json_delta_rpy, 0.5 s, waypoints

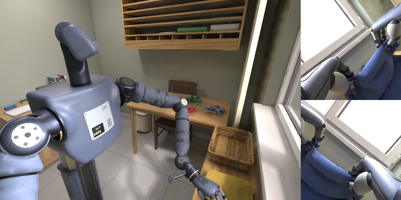R 565 -69 137, 55 13 -82, 80 18 57, 4, tips 14 30 124, 21 50 126, 2 49 126, -13 48 122, -27 49 110. L 568 94 137, 52 -25 -82, -74 35 -58, 1, tips 19 -32 124, 21 -50 125, 2 -48 126, -12 -47 122, -27 -88 110. Base. Camera 538 -355 788, -45 81 -39, 88 47 -3

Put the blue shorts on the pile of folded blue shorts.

{"right": {"position": {"x": -21.2, "y": 0.6, "z": -25.3}, "rotation": {"roll": 0.0, "pitch": -0.3, "yaw": 0.0}, "grip": 0.00, "thumb": {"thumb_x": 5.3, "thumb_y": 31.6, "thumb_z": -12.9}, "index": {"index_x": -2.1, "index_y": -20.6, "index_z": -8.9}, "middle": {"middle_x": 3.1, "middle_y": -11.2, "middle_z": -6.2}, "ring": {"ring_x": 0.3, "ring_y": -1.2, "ring_z": -0.6}, "little": {"little_x": 0.1, "little_y": 0.0, "little_z": 0.0}}, "left": {"position": {"x": -21.0, "y": 1.3, "z": -25.1}, "rotation": {"roll": 0.1, "pitch": 0.0, "yaw": 0.0}, "grip": 0.00, "thumb": {"thumb_x": -0.8, "thumb_y": -27.6, "thumb_z": -12.0}, "index": {"index_x": -1.9, "index_y": 18.7, "index_z": -9.0}, "middle": {"middle_x": 3.1, "middle_y": 9.1, "middle_z": -5.3}, "ring": {"ring_x": 0.0, "ring_y": -0.1, "ring_z": 0.0}, "little": {"little_x": 0.2, "little_y": -1.4, "little_z": 0.0}}, "base": {"forward": 0.1, "left": 0.0, "turn_left": 0.0}}
